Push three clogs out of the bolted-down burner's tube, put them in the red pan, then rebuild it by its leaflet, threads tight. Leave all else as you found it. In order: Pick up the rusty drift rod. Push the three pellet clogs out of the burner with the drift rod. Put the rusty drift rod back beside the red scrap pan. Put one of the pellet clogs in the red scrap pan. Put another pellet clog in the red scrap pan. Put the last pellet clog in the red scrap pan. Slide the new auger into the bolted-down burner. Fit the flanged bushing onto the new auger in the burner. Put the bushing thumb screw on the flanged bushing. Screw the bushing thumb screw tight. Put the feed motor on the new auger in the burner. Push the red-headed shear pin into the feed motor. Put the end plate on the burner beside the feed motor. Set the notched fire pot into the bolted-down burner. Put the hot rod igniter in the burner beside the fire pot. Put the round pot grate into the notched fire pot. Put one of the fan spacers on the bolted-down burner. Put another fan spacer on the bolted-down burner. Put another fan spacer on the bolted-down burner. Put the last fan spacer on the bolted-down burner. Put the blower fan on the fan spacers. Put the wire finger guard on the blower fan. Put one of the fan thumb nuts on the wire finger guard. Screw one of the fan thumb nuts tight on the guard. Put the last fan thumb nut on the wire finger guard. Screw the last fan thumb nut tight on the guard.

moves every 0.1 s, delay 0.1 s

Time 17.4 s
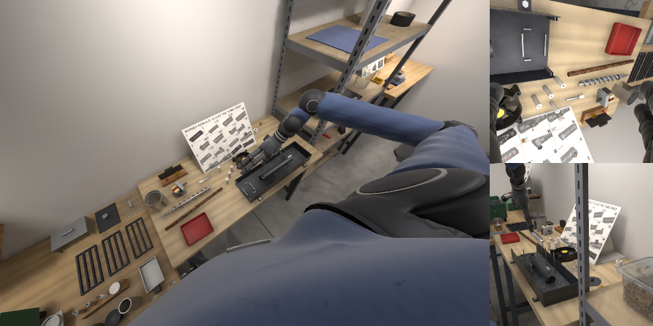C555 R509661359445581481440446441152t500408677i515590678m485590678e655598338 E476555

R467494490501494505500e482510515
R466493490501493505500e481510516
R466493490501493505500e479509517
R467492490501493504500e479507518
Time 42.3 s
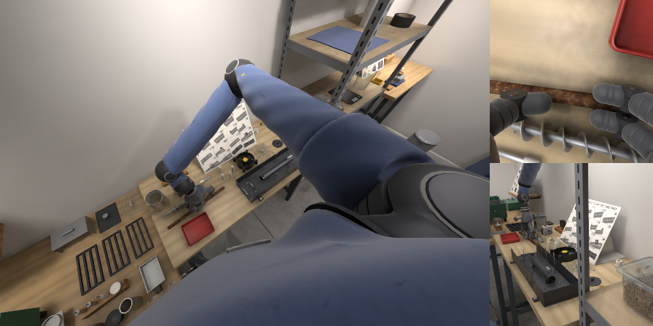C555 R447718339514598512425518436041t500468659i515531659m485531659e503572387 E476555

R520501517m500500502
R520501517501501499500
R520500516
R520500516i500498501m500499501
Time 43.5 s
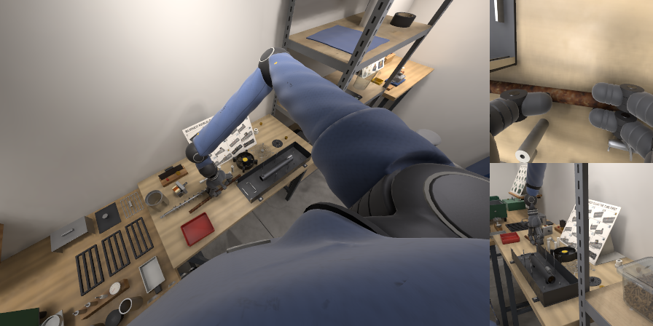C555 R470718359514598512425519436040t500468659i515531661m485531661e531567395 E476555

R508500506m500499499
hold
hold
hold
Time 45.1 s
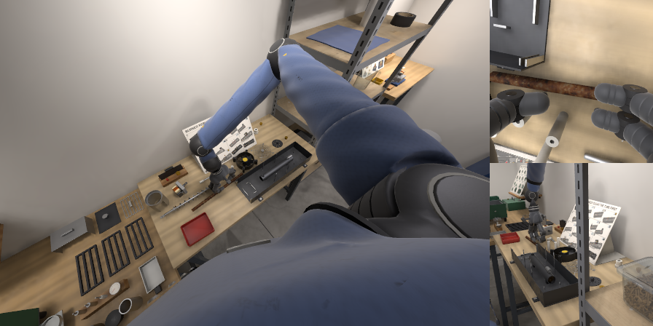C555 R472710361512598513433518428041t500468658i515531660m485531660e535561396 E476555

R494491493497469502500t500505500i500495500m500495500e519505501
R494493492496467502500t500502500i500495500m500495500
R493494493496466502500t500498500i500499500m500499500
R492493492496466501500t500501499i500498499m500498499
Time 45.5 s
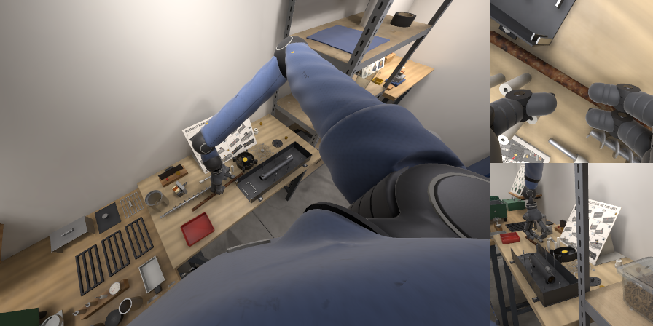C555 R470707359505599511468513406030t500473658i515526660m485526660e540561397 E476555

R492493492496466500500t500498500i500499500m500499500
R492493493496467500500t500501499i500497499m500497499e503488501
R493494493496467500500t500501501i500499501m500499501e502488501
R492493493495466499500t500502500i500499500m500499500e507499501
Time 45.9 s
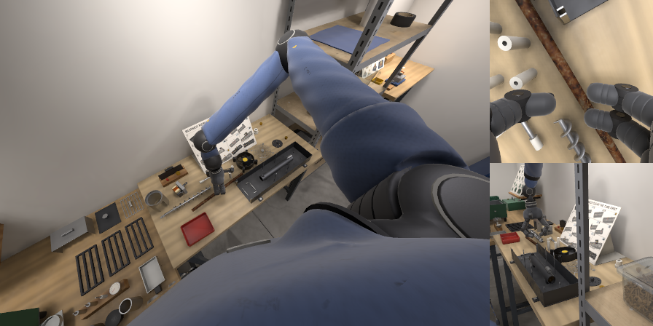C555 R466705356500600506524506403029t500473658i515524659m485524659e541556397 E476555

R492493492495467499500t500501501i500500501m500500501e510509500
R494494493496471499500
R495495495498477500500
R496497497499487500500
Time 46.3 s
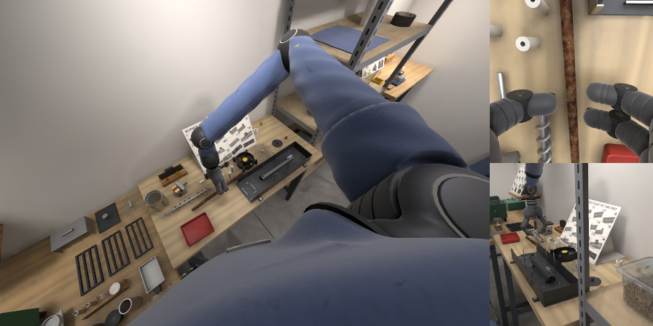C555 R463702353500600501562501422028t500474659i515524660m485524660e541556397 E476555

hold
hold
R500499499500500500500
hold
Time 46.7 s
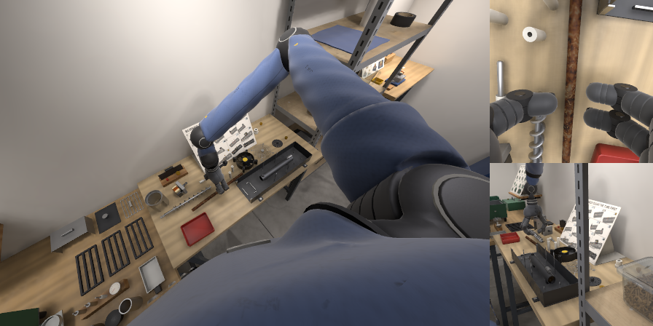C555 R463702353500600500565500424028t500474659i515524660m485524660e541556397 E476555

R500501498
R499510498
R499521499
R499528499
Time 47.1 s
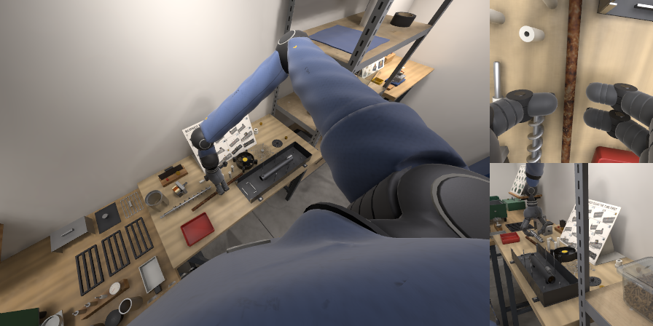C555 R463707353500600500565500424028t500474659i515524660m485524660e541560397 E476555

R500531498500500500500e497522498
R500527498
R500521498
R500510499
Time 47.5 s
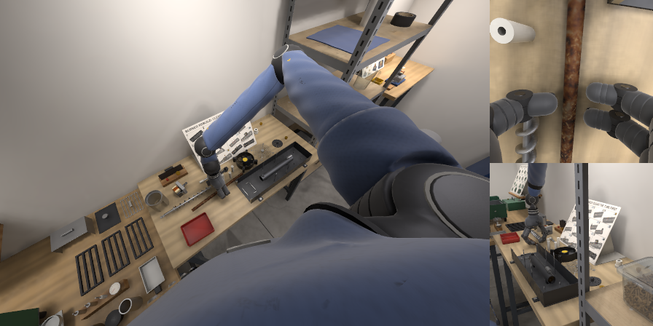C555 R463718353500600500565500424028t500474659i515524660m485524660e539567396 E476555

hold
hold
hold
R499499498
R499501498
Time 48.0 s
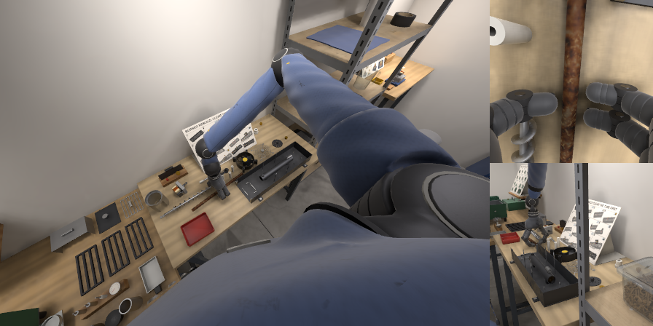C555 R463720353500600500565500424028t500474659i515524660m485524660e539569396 E476555

R499502499
R499502499
R499502499
R500503498e503507499
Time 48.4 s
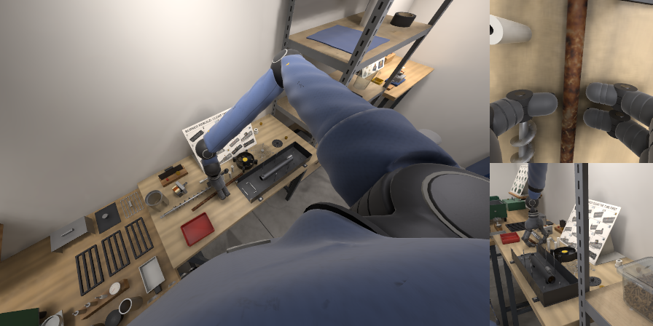C555 R463721353500600500565500424028t500474659i515524660m485524660e538570396 E476555

R500499499e502501500
Ri500501500
hold
hold
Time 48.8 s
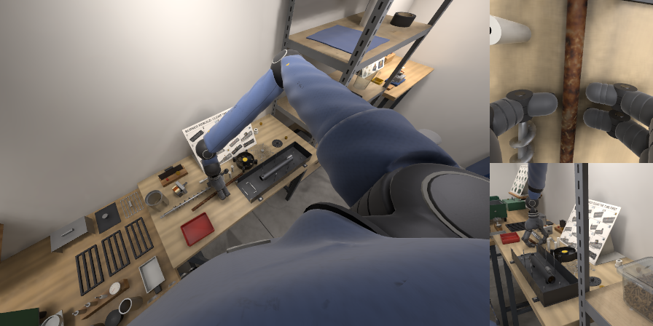C555 R463721353500600500565500424028t500474659i515524660m485524660e538570396 E476555

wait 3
Rt500504500i500496500m500496500
Rt500505500i500495500m500495500
hold
Rt500503500i500495500m500495500
